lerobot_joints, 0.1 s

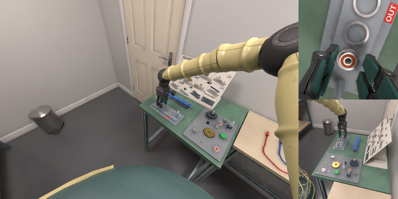R joints 119 -17 52 83 -50 -53 -7, 629 346 51, 1 1 -100, -99 11 -1, 40. Torso joints 655. Camera 115 52 641, 57 45 -69, 63 -78 0
{"j1.pos": 118.5, "j2.pos": -17.2, "j3.pos": 52.3, "j4.pos": 83.5, "j5.pos": -49.5, "j6.pos": -53.1, "j7.pos": -6.6, "grip.pos": 36, "t1.pos": 655.4}

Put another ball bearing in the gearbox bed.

{"j1.pos": 121.0, "j2.pos": -14.6, "j3.pos": 54.3, "j4.pos": 85.6, "j5.pos": -49.1, "j6.pos": -54.9, "j7.pos": -8.3, "grip.pos": 36, "t1.pos": 655.1}
